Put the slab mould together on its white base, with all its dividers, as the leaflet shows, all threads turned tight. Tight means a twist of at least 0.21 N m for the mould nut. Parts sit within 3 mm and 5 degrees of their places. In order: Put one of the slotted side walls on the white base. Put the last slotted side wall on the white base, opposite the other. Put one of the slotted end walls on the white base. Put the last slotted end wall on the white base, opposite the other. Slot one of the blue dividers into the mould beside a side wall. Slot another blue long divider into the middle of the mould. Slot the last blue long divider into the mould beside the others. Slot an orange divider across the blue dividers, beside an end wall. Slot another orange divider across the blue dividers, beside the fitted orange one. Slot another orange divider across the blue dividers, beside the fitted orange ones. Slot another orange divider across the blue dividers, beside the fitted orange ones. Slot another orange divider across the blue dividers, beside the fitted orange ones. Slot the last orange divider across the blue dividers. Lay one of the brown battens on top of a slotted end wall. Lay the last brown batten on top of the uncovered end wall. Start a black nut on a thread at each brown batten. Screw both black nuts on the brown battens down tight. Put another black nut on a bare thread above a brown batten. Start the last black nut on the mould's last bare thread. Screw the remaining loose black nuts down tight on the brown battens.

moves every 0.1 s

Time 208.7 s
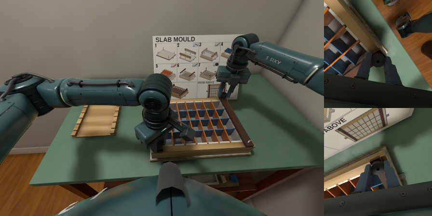C546 R568599366500600500596500473026e600544298 L497600305500600500419500441027e423554312 E503546

R499500500501559500500 L500500500500559499500
R499500500500559499500 L500500500501559499500
R499500500500559500500e500498500 L500500500501559499500
R499500500500559500500 L501500500500559499500
R500500500500559500500 L501500500500559499500
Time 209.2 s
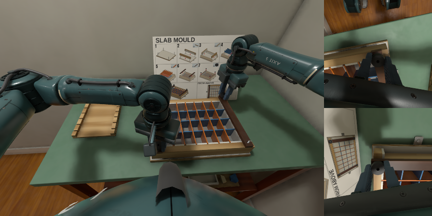C546 R568600366500600500519500402026e600545298 L497600305500600500411500545027e423551313 E503546

R500500500500559500500 L501500500500560499500
R500500500500560499500 L501500500500560499500
R499500500500560499500 L501500500500559499500
R499500500500560500500 L501500500500560499500
R499500500500560500500 L501500500500560499500
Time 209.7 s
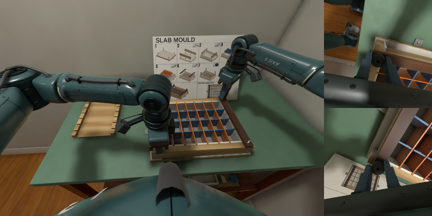C546 R568600366500600500421500439026e600546298 L497600305500600500501500600027e423549313 E503546

R499500500500559499500 L501500500500559499500e499493501
R499500499500559499500 L501500500500560499500
R499500499500559499500 L501500500500559499500
R499500499500559500500e500498501 L501500499500559499500
R499500499500560500500 L501500499500560499500
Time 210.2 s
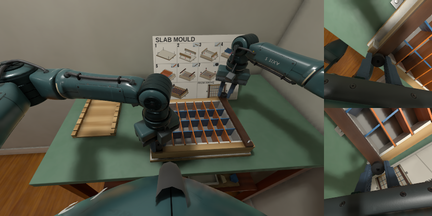C546 R568600366500600500410500543026e600546298 L497600305499600500590501544027e423546313 E503546

R499500499500560499500 L501500499500560499500
R499500499500560499500 L500500499500560499500
R499500499500559500500 L500500499500559499500
R499500500500559500500 L500500499500560499500
R499500500500559500500 L500500499499560499500
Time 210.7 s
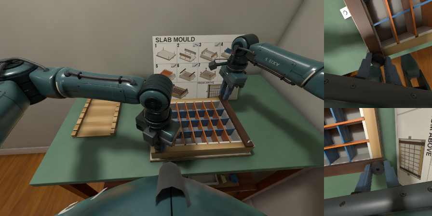C546 R568600366500600500498500600026e600547298 L497600305499600500579501439027e423545314 E503546

R498500500500560500500 L500500499499560499500e501496500
R498500500500559500500 L500500500500559499500
R499500500500555500500 L500500500500555499500
R499500500500535500500 L500500500500535499500
hold
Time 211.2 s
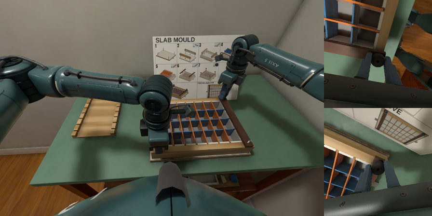C546 R568600366500600500575500566026e600548298 L497600305499600501505501400027e423544314 E503546

R499500500500502500500 L500500500499502500500
hold
hold
R499500500500499500510 L500500500500500500510
R499500500500499500507 L500500500500500500506
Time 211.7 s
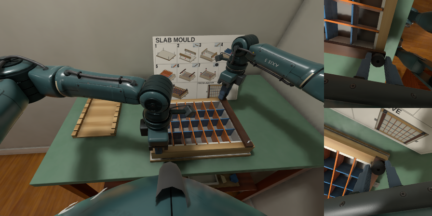C546 R568600366499600500575501566035e600548298 L497600305499600501505501400033e423544314 E503546

hold
hold
R500500500500496500500 L500500500500496500500
R500500500500476500500 L500500500500476500500
R500500500500453500500 L500500500499453500500e499499500
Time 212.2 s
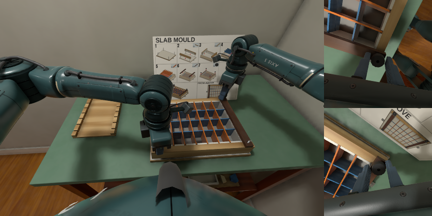C546 R568600366500600500557501582033e600548298 L497600305499600500529500404033e423544314 E503546

R500500501500443500500 L500500500499443500500
R500499501500441500500 L500500500500441501500
R500499500500441500500 L500500499500441501500
R500500499500440501500 L500500500500440500500
R500501500500441501500 L500500500500441500500
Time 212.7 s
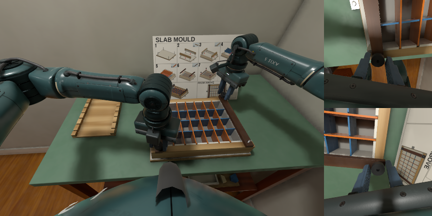C546 R568600366500600500452500588033e600547298 L497600305500600499599500483033e423545313 E503546

R500500500500441500500 L500500500500441501500
R500500500500441500500 L500500500500441501500e500501500
R500500500500441500500 L500500500500441500500
R501500500500440500500 L500500500500440500500
R501500500500440500500 L500500500499440500500
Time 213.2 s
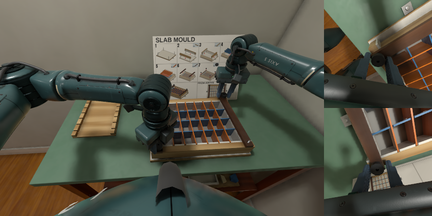C546 R568600366501600500400501496033e600546298 L497600305501600500559500581033e422547313 E503546

R500500500500441501500 L500500500499441500500e500503499
R500500500500441501500 L500500500500441501500
R500500500500440500500 L500500500500440501500
R500500500500440500500 L500500500500440500500e500502500
R499500500500441501500 L500500500499441500500
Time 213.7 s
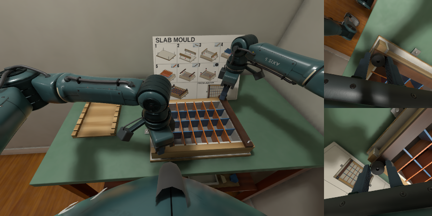C546 R568600366500600500459500409033e600545298 L497600305501600500455500589033e422549313 E503546

R500500500500441501500 L500500500499441500500
R500500500500441500500 L500500500500441501500
R500500500500441500500 L500500500500441501500
R500500500500440500500 L500500500500440500500
R500500500500441500500 L500500500500440500500e500502500
